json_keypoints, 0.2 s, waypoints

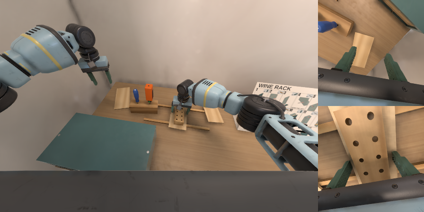R 588 -141 42, -1 0 -100, 17 99 0, 90. L 607 293 275, 1 1 -100, -22 98 1, 64. Base. Head 0 50. Camera 153 0 618, 64 0 -77, 0 -100 0
{"right": {"points": [589.1, -141.3, 161.7, 579.0, -195.6, 41.8, 597.9, -87.2, 41.6]}, "left": {"points": [606.6, 291.7, 395.2, 598.2, 334.3, 275.8, 616.6, 252.6, 274.7]}, "base": [0.0, 0.0, 0.000], "head": [0.001, 0.873]}

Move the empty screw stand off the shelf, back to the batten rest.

{"right": {"points": [589.1, -141.2, 162.1, 582.2, -176.5, 42.2, 595.2, -106.2, 42.0]}, "left": {"points": [607.4, 291.6, 395.1, 598.2, 334.3, 275.8, 616.6, 252.6, 274.5]}, "base": [-0.1, 0.0, 0.000]}
